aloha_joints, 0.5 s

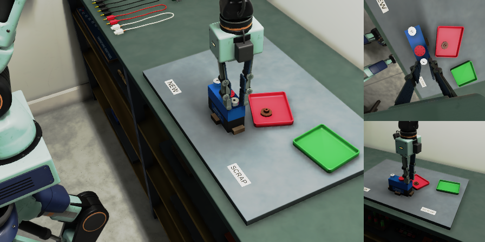R joints 9 27 -11 97 6 56 78, 511 -150 116, 0 0 -100, 98 -18 0, 26. Torso joints 283. Base. Camera 78 -808 761, 31 68 -67, 88 -47 -7
[0.150, 0.478, -0.199, 1.690, 0.108, 0.983, 1.364, 0.19, 0.283, 0.000, 0.000, 0.000]

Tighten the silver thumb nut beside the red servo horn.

[0.287, 0.482, -0.011, 1.673, 0.004, 0.985, 0.522, 0.12, 0.283, 0.000, 0.000, 0.000]
